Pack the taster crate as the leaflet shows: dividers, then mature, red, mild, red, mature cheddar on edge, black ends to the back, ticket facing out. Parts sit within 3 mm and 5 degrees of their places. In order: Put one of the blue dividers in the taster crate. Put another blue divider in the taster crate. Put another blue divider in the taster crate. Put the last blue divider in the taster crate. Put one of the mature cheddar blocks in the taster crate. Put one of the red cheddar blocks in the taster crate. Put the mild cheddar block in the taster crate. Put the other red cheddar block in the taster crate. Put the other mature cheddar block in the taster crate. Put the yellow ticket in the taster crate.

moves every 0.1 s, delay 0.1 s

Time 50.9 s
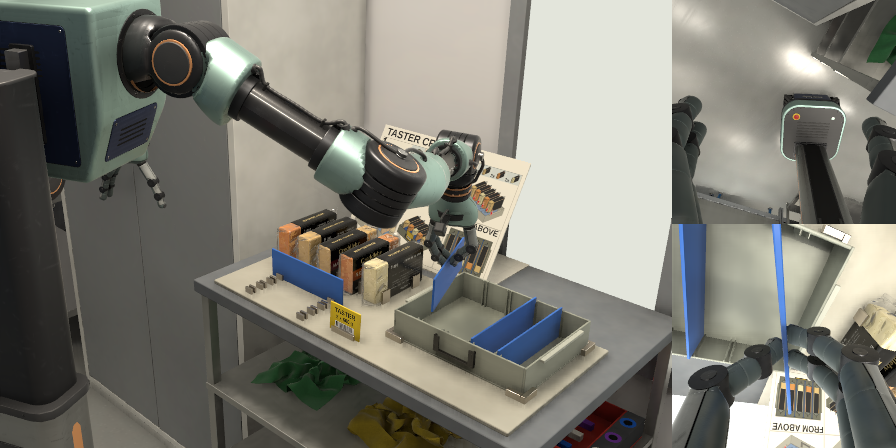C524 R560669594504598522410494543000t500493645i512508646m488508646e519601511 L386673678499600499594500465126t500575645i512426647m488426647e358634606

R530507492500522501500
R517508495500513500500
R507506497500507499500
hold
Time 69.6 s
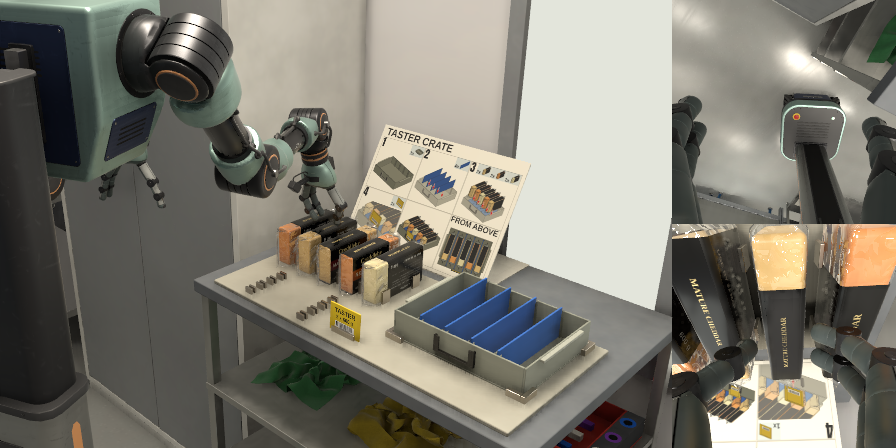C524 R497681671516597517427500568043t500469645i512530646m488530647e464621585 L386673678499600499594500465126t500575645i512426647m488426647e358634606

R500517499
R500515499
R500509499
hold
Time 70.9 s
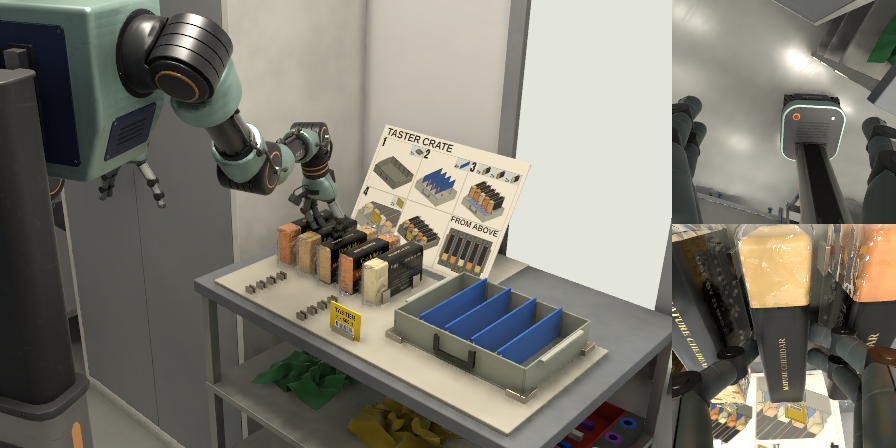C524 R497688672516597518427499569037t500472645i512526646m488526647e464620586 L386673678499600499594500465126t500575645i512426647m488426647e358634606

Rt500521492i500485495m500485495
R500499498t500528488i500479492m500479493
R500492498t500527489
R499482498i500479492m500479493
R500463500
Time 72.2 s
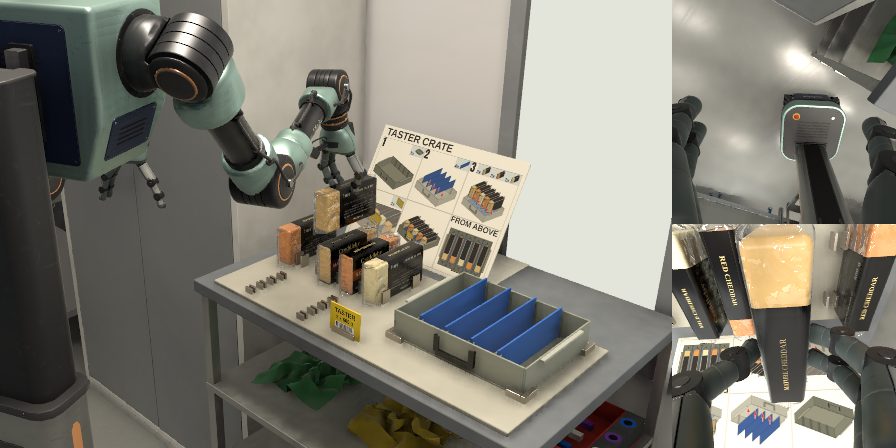C524 R510657658516597517428500569034t500474645i512525646m488525646e473625577 L386673678499600499594500465126t500575645i512426647m488426647e358634606

R543497454
R542497454
R543498453
R542498453
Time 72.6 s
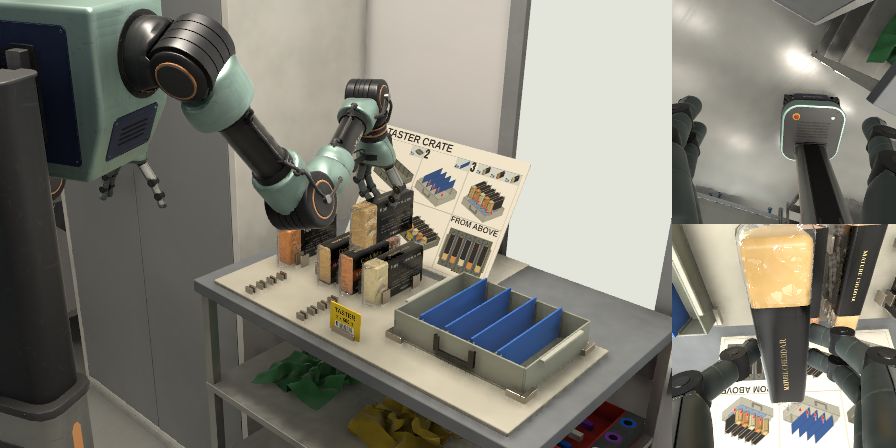C524 R529658639516597518427500569034t500474645i512525646m488525646e490627559 L386673678499600499594500465126t500575645i512426647m488426647e358634606

R541498455
R541498455
R543497453
R541497454
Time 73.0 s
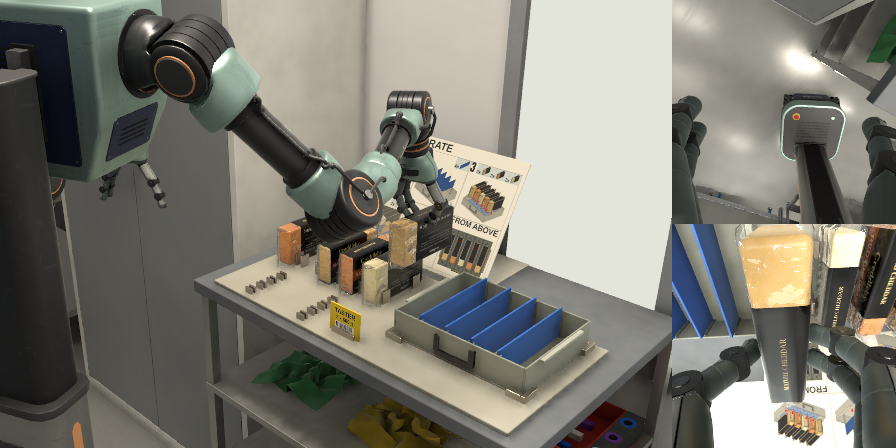C524 R548658619516597517428500569034t500474645i512525646m488525646e508619537 L386673678499600499594500465126t500575645i512426647m488426647e358634606

R542497453
R541497454500499500500
R542497453
R541497454
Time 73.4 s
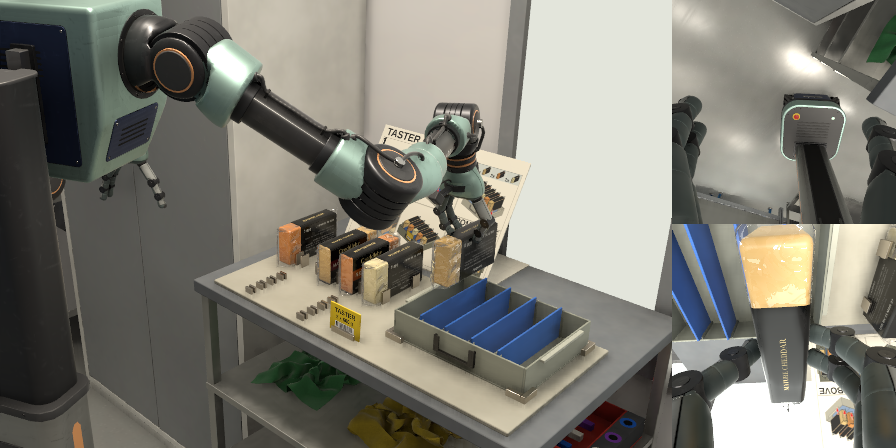C524 R567659599516597518427500569034t500474645i512525646m488525646e520603519 L386673678499600499594500465126t500575645i512426647m488426647e358634606

R541496455
R542496453
R540499454
R534507461
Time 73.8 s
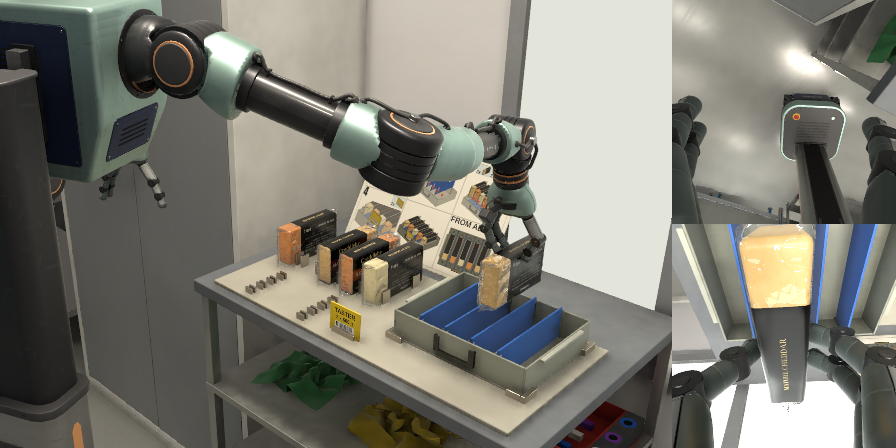C524 R587659580516597518427499568034t500474645i512525646m488525646e525587510 L386673678499600499594500465126t500575645i512426647m488426647e358634606

R527514469
R513517482
R502514493
R497506499
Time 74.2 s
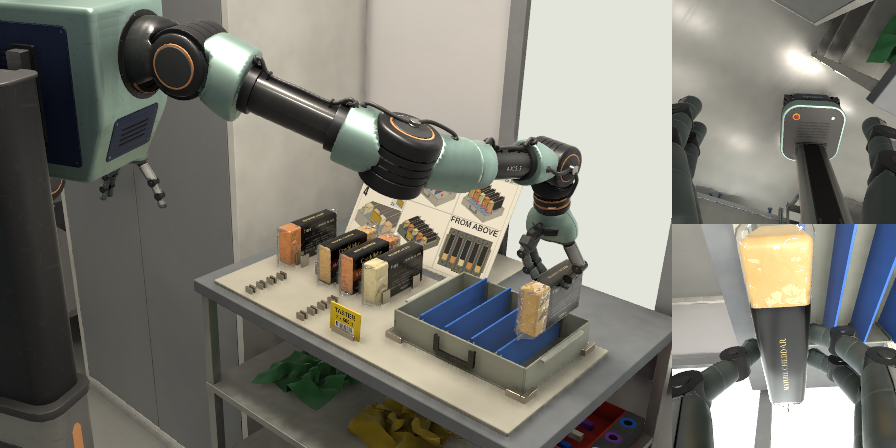C524 R599665567515597518427499568034t500474645i512525646m488525646e524591513 L386673677499600499594501465126t500575645i512426647m488426647e358634606

R497499499
hold
hold
hold
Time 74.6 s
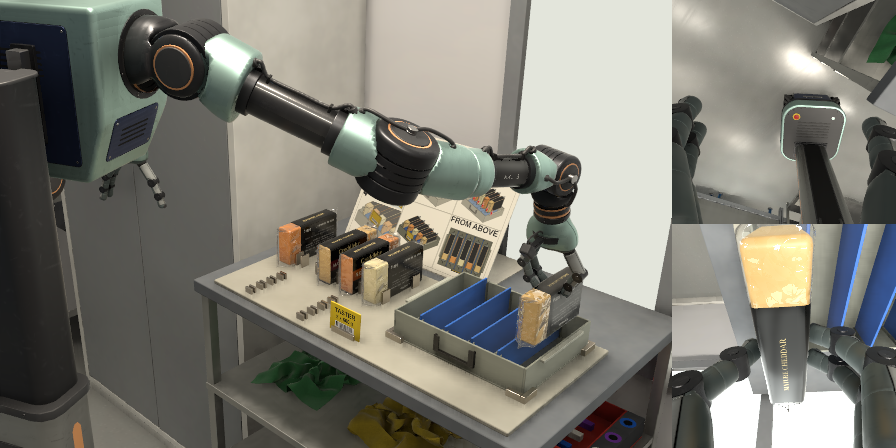C524 R599668566516597518427500568034t500474645i512525646m488525646e524593514 L386673678499600499594500465126t500575645i512426647m488426647e358634606

hold
R497496500
R496495500
hold
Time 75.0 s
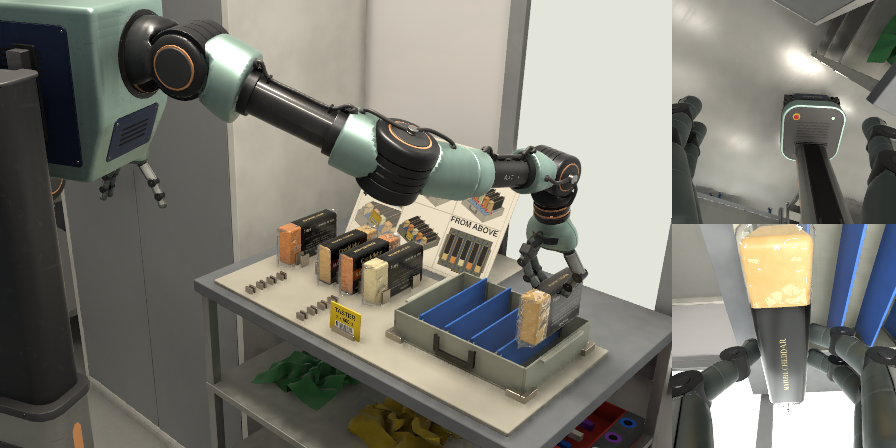C524 R599668567516597518427500568034t500474645i512525646m488525646e524593514 L386673678499600499594501465126t500575645i512426647m488426647e358634606

hold
hold
R497503497
R497512496501501500500
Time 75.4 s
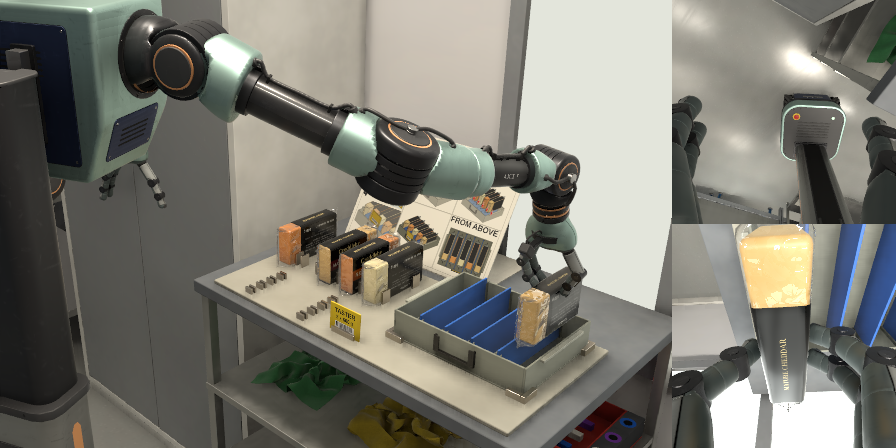C524 R599668567516597517427500568034t500474645i512525646m488525646e524593514 L386673678499600499594501465126t500575645i512426647m488426647e358634606

R497521497
R498525498
R498525500
R498520500
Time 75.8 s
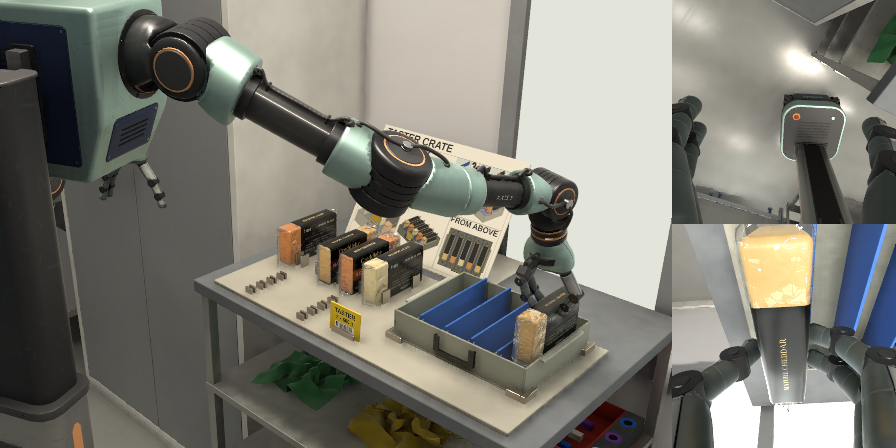C524 R599677566516597518428499569034t500474645i512525646m488525646e522599518 L386673678499600499594501465126t500575645i512426647m488426647e358634606

R498514500
R497508499
R497504499
R498502498
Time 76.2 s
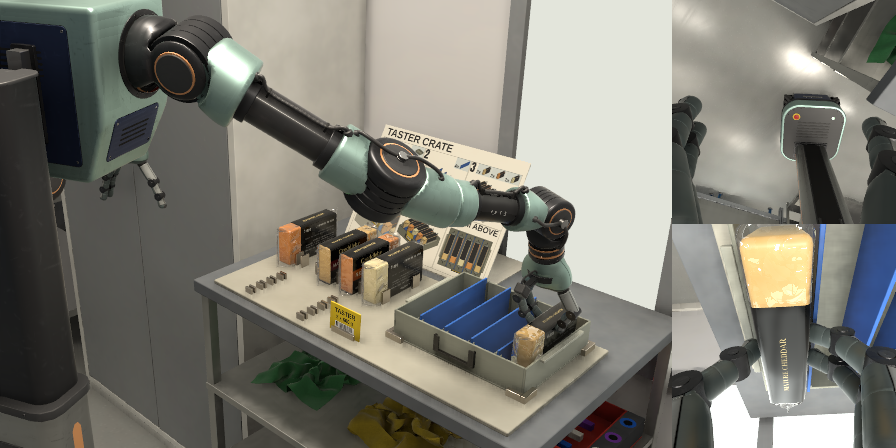C524 R599686566516597518428499569034t500474645i512525646m488525646e520604524 L386673678499600499594501465126t500575645i512426647m488426647e358634606

R498499499
hold
hold
hold
R498498499t500514496i500489497m500489498
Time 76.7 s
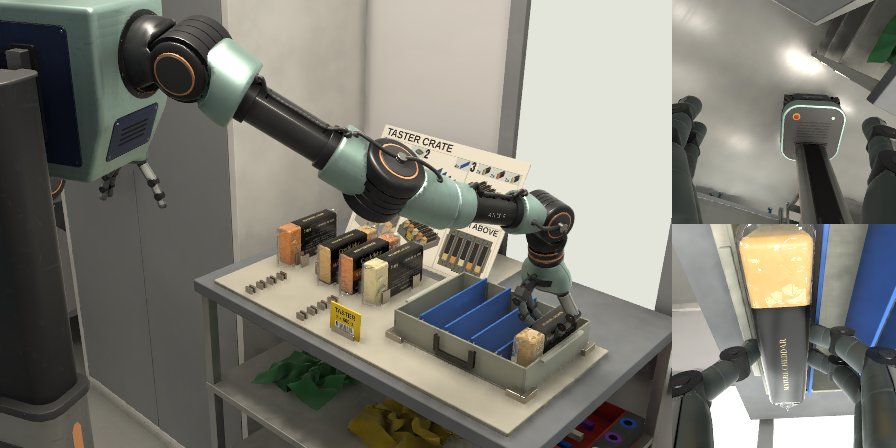C524 R599687566516597518428499569034t500474645i512525646m488525646e520604525 L386673678499600499594501465126t500575645i512426647m488426647e358634606

R498497499t500501500i500499500m500499500
Rt500498500i500501500m500501500
R498497499t500498500i500502500m500502500
R498496499t500498500i500502500m500502500
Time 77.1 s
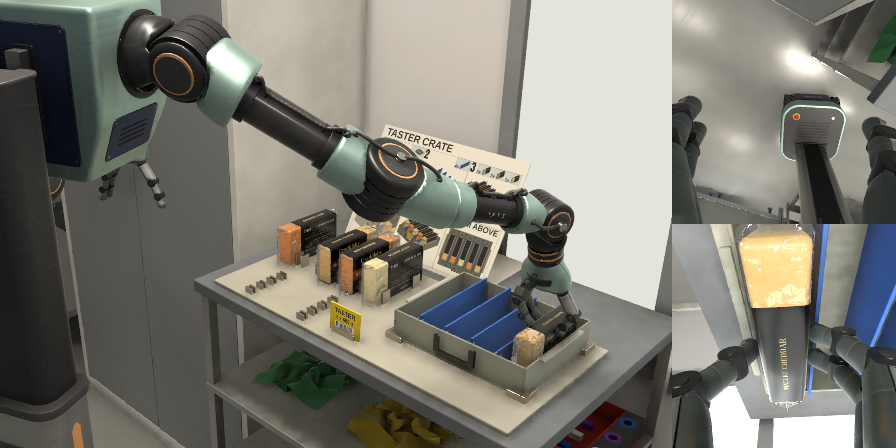C524 R599687566516597518428499569038t500472645i512527647m488527647e520604525 L386673678499600499594500465126t500575645i512426647m488426647e358634606

hold
R498497499
R498496499i500501500m500501500
R498490499t500499500i500502500m500501500
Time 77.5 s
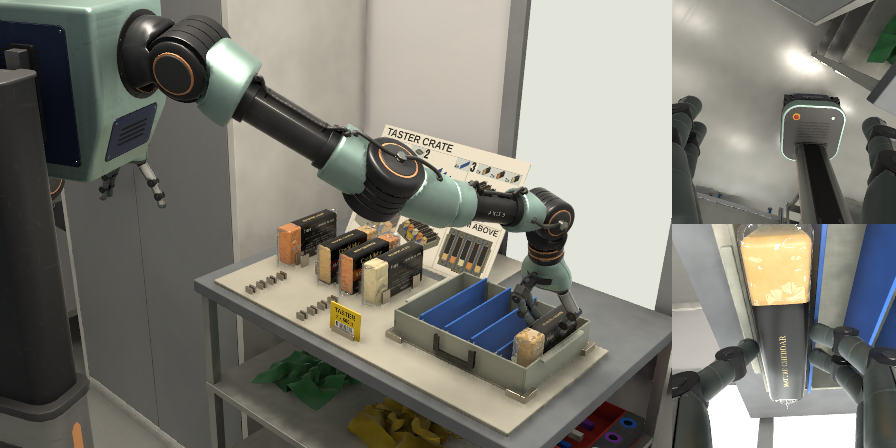C524 R599686566516597518428499569041t500470645i512528647m488528647e520604525 L386673678499600499594500465126t500575645i512426647m488426647e358634606

R496483501m500501500
R486479512m500501500
R473479524
R462484536m500501500
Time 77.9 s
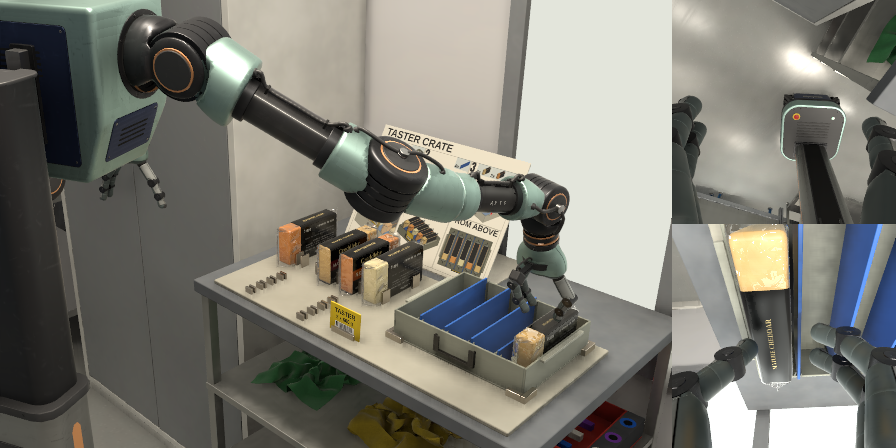C524 R597681568516597518428499569043t500470645i512530647m488529647e520602519 L386673678499600499594500465126t500575645i512426647m488426647e358634606

R457491542
R454496546
R455497545501500499500
R455498545
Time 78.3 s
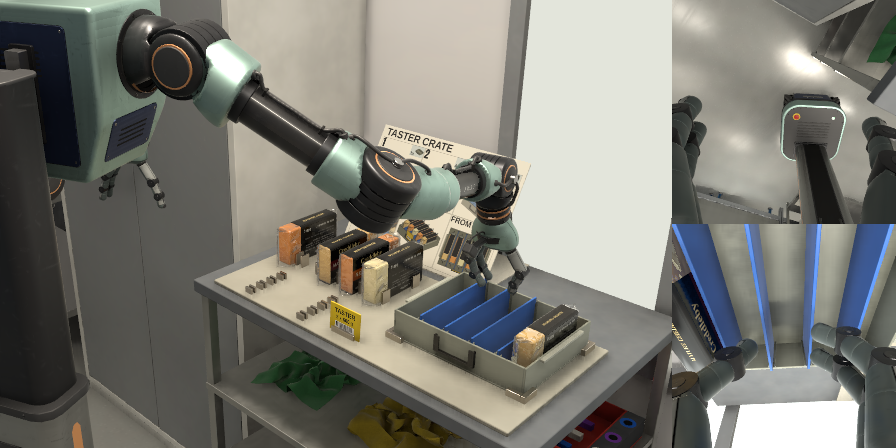C524 R577677588517597518428500569043t500470645i512530647m488530647e518605516 L386673678499600499594500465126t500575645i512426647m488426647e358634606

R454499544
R455499544
R454499546
R455500546501500499500
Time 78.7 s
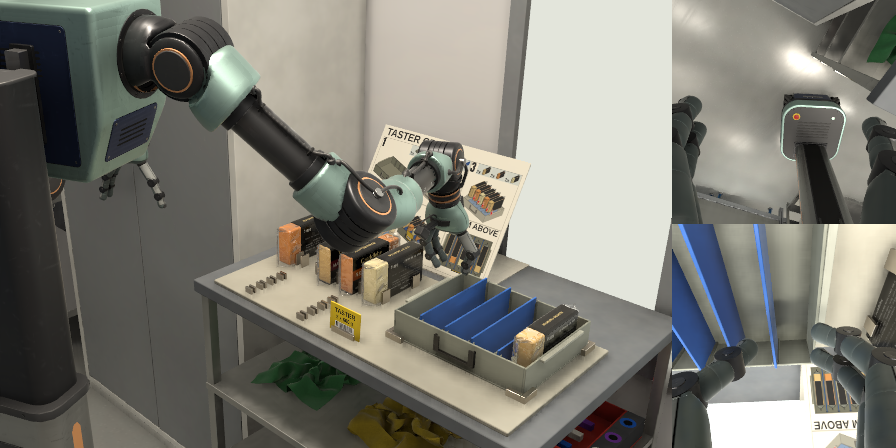C524 R558677608517597519428500569043t500470645i512530647m488530647e510617525 L386673678499600500594501465126t500575645i512426647m488426647e358634606

R454500546
R455500544
R454500545
R454501544
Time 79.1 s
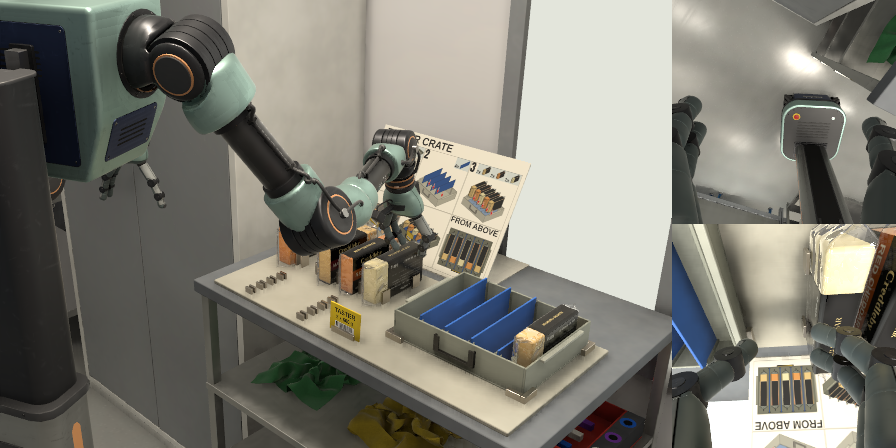C524 R538677628518596519428500569043t500470645i512530647m488530647e496628542 L386673678499600499594500465126t500575645i512426647m488426647e358634606

R455501544500500499500
R456501544
R455500544501500499500
R455500544
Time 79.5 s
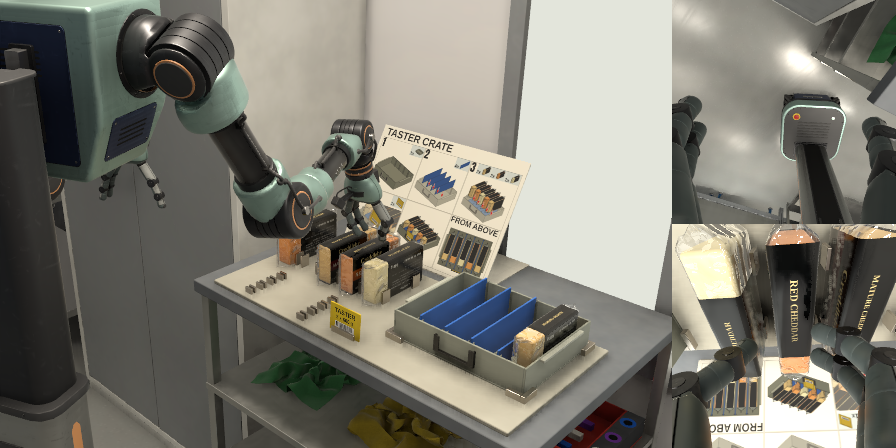C524 R519678648519596519428500569043t500470645i512530647m488530647e479632561 L386673678499600499594500465126t500575645i512426647m488426647e358634606

R454501545
R455500545501500499500
R455500544
R459500540
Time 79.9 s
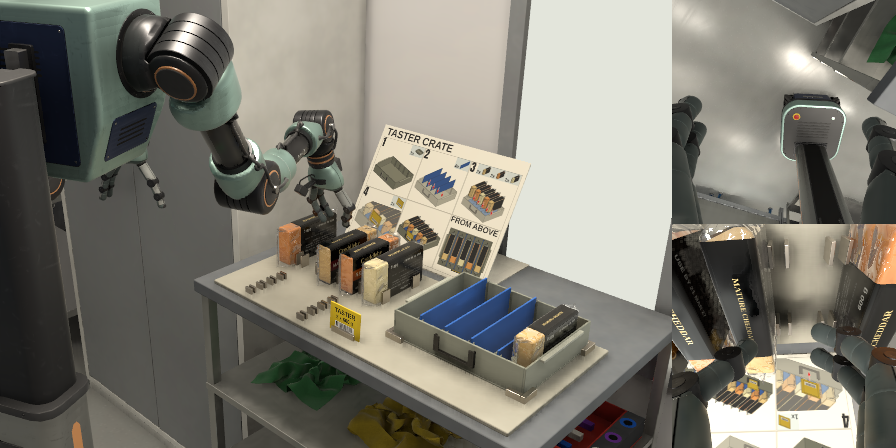C524 R500679668520596520428501569043t500470645i512530647m488530647e464627578 L386673678499600499594500465126t500575645i512426647m488426647e358634606

R464500535
R473500526
R484499515501500500500
R492499506
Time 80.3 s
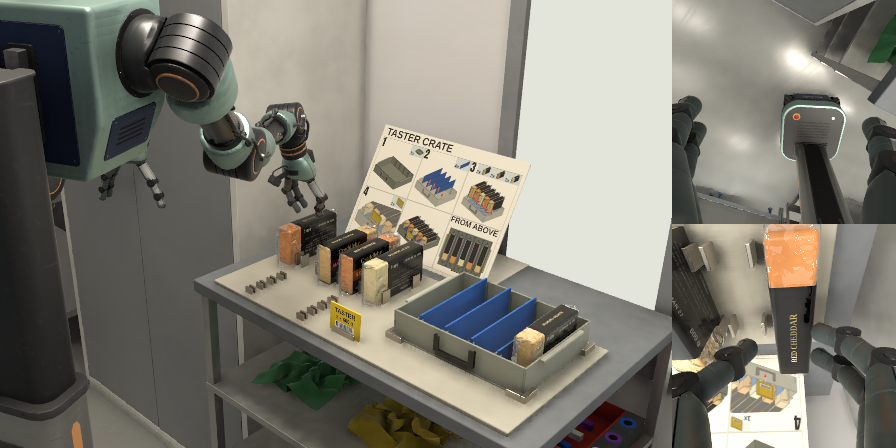C524 R486680682520596520428501569043t500470645i512530647m488530647e458616591 L385673678499600499594500465126t500575645i512426647m488426647e358634606

hold
hold
hold
hold
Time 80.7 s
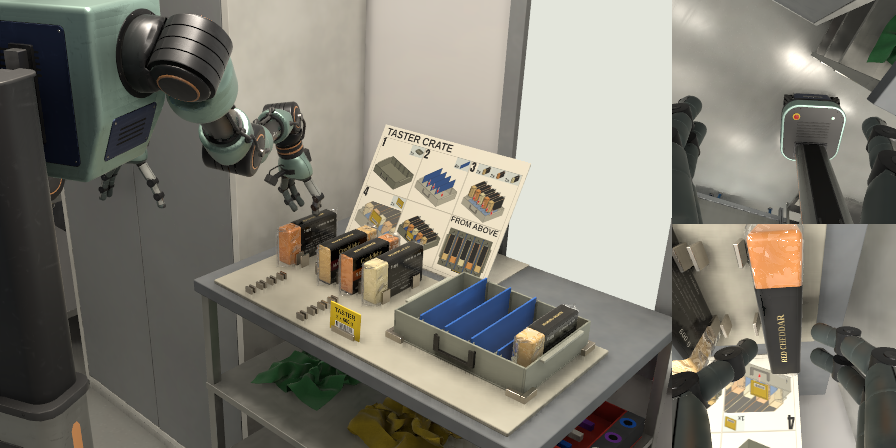C524 R485680683520596521428500569043t500470645i512530647m488530647e457614593 L386673678499600499594500465126t500575645i512426647m488426647e358634606

hold
R501499498
R502499497
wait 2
R500499499
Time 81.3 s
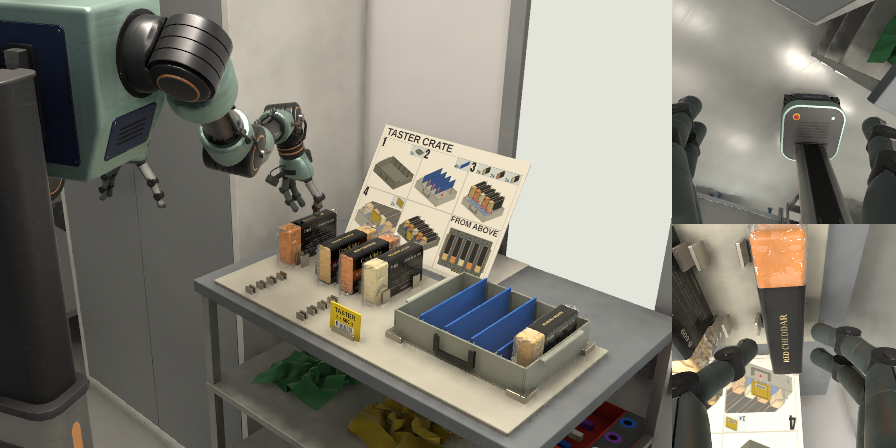C524 R485680683520596521428500569043t500470645i512530647m488530647e457614593 L386673678499600499594500465126t500575645i512426647m488426647e358634606

hold
R500500499
R500504498
R500510498
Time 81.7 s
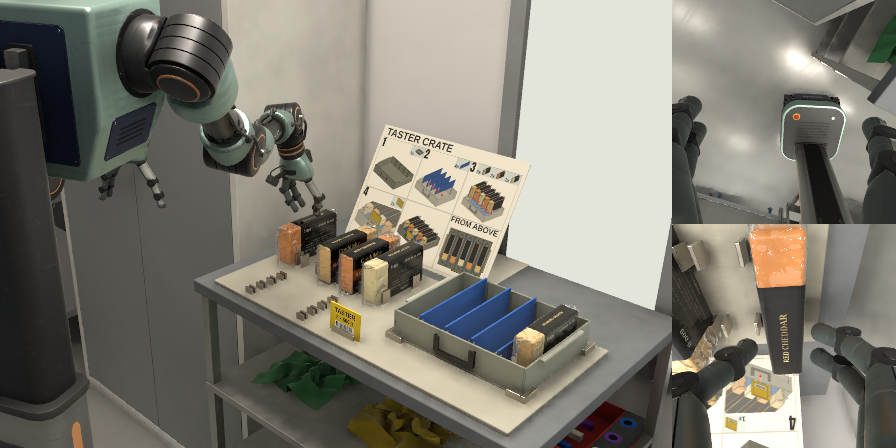C524 R485680683520596521428500569043t500470645i512530647m488530647e457614593 L386673678499600499594500465126t500575645i512426647m488426647e358634606

R500516498
R500517499
R499512499
R499506499
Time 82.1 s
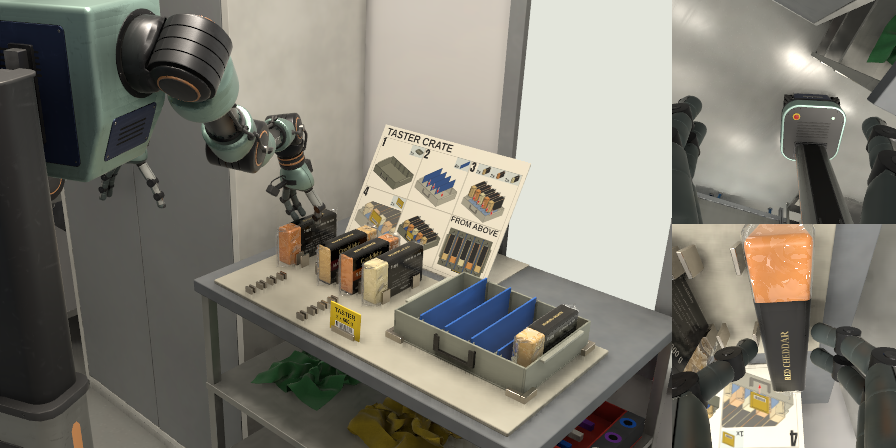C524 R485687683520596520428501569043t500470645i512530647m488530647e459612594 L386673678499600499594500465126t500575645i512426647m488426647e358634606

R499503498
hold
hold
hold
hold
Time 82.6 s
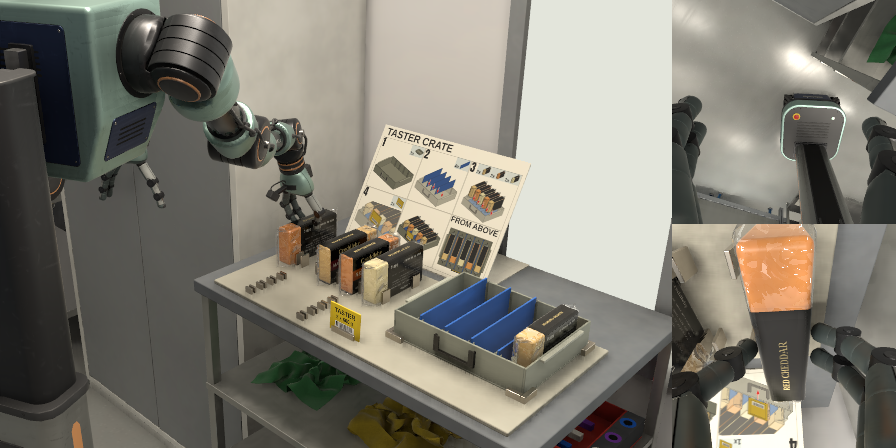C524 R485689683520596521428500569043t500470645i512530647m488530647e459611595 L386673678499600499594500465126t500575645i512426647m488426647e358634606

Rt500504500i500495500m500495500
hold
Rt500504500i500495500m500495500
Rt500500501i500499500m500499500
Rt500508498i500494498m500494498
Rt500519494i500486496m500486496
Rt500528488i500479493m500478493
Rm500479493
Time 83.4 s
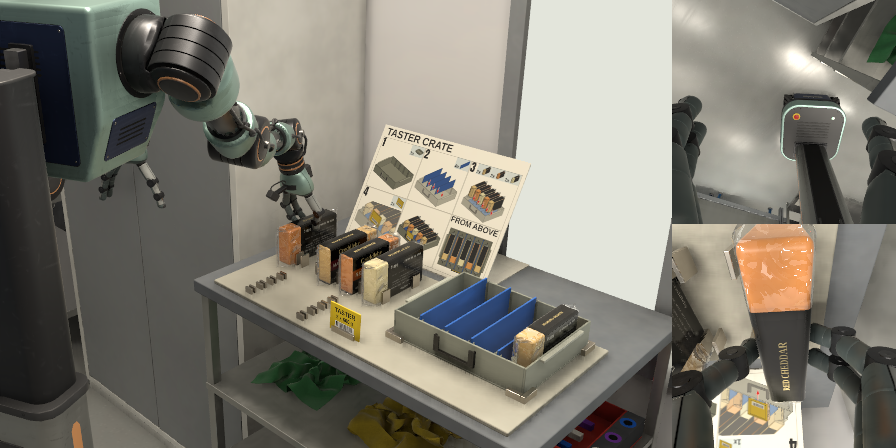C524 R485689683520596521428500569036t500473645i512526646m488526646e459611595 L386673678499600499594500465126t500575645i512426647m488426647e358634606

R500495498t500527489i500478493m500478493
R500488498
R500475498
R500457497
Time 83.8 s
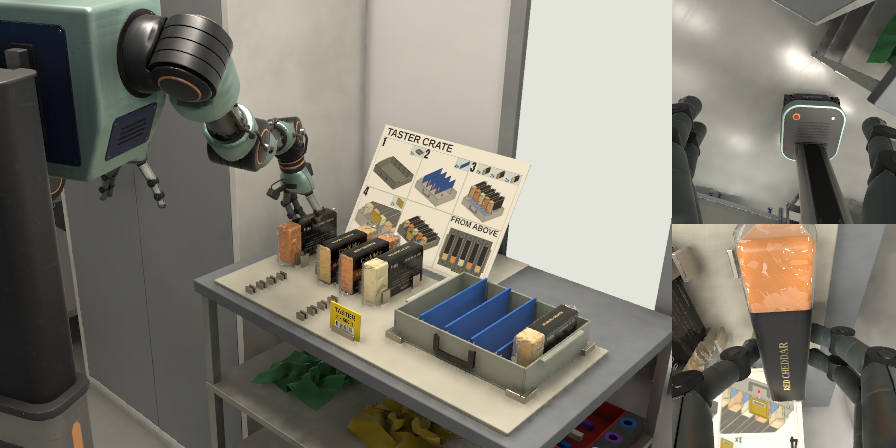C524 R485687683520596520428500569034t500474645i512525646m488525646e459612594 L386673678499600499594500465126t500575645i512426647m488426647e358634606

R506446491
R518448479
R530458467
R538471459
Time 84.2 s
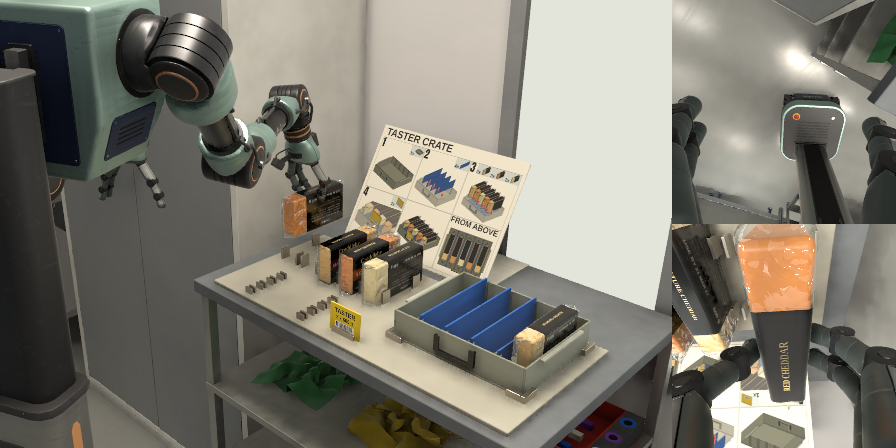C524 R490667677520596521428500569034t500474645i512525646m488525646e457618589 L385673678500600499594500465126t500575645i512426647m488426647e358634605

R544480454
R545488453
R546492452
R545495452
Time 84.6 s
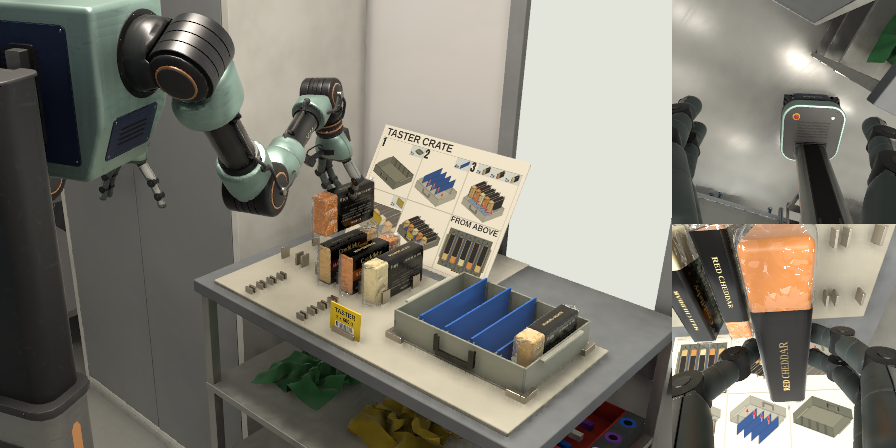C524 R506660661520596521428500569034t500474645i512525646m488525646e468627576 L386673678499600499594500465126t500575645i512426647m488426647e358634606

R545497452500500499500
R544498452
R544499452
R543500453
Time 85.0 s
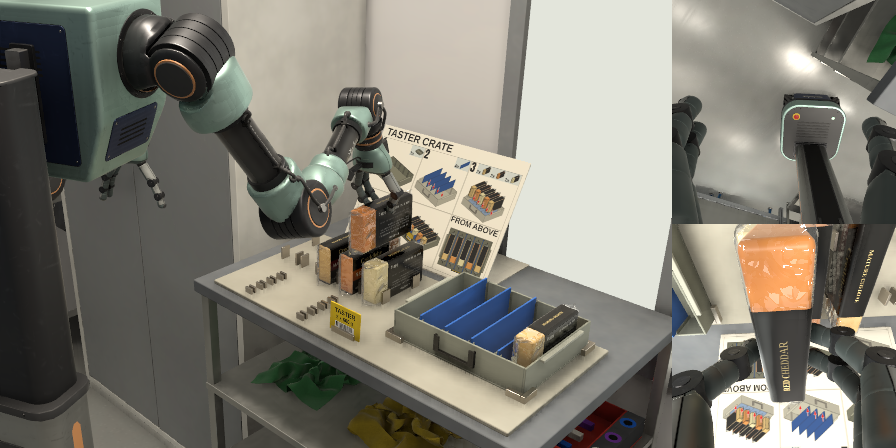C524 R526660641521596521428500569034t500474645i512525646m488525646e486630558 L386673678499600499594500465126t500575645i512426647m488426647e358634606

R544500452
R543499453
R543499453499499500500
R542500453
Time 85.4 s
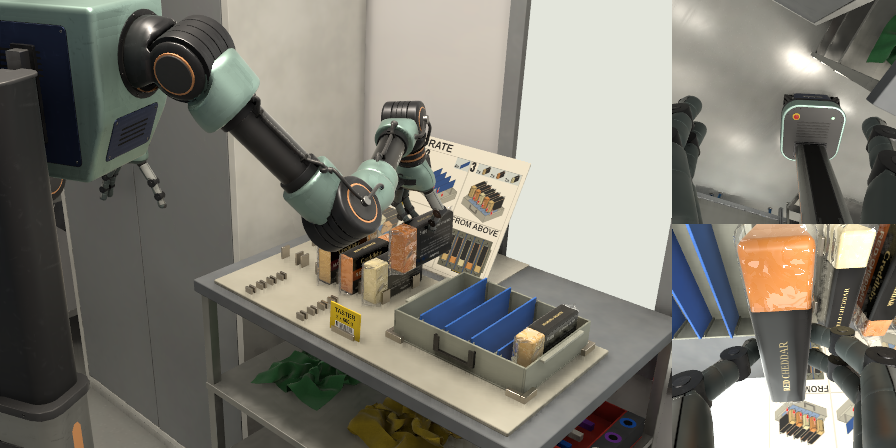C524 R548662618520596521427500569034t500474645i512525646m488525646e505622535 L386673678499600499594500465126t500575645i512426647m488426647e358634606

R542500453500500499500
R540500455
R539500456
R540501456
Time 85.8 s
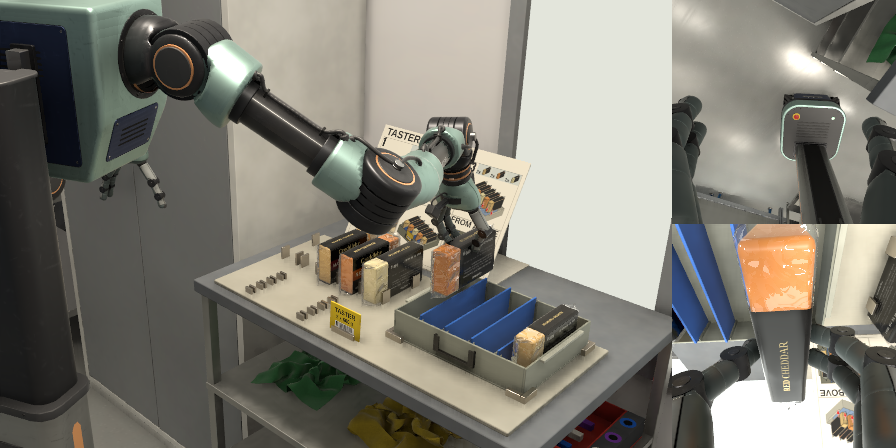C524 R565663601520596521427500568034t500474645i512525646m488525646e518605517 L386673678499600499594500465126t500575645i512426647m488426647e358634606

R537502459
R536504460
R530505465
R519506476
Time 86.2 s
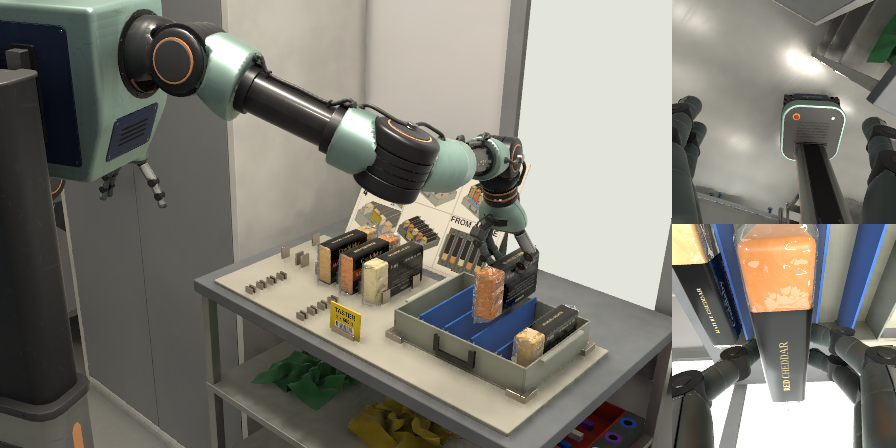C524 R584666581520596521427500568034t500474645i512525646m488525646e523591509 L386673678499600499594500465126t500575645i512426647m488426647e358634606

R509505486
R501501494
hold
R498496499
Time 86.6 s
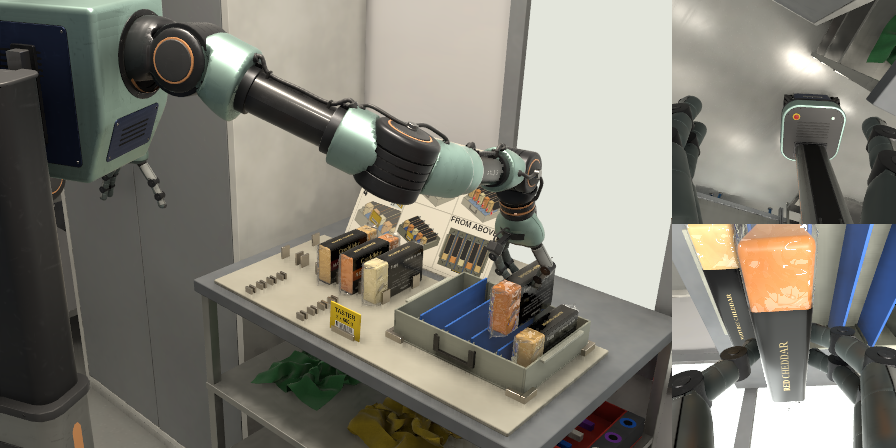C524 R589669576520596521427500568034t500474645i512525646m488525646e523591508 L386673678499600499594501465126t500575645i512426647m488426647e358634606

R498496499
hold
hold
hold
R496495499
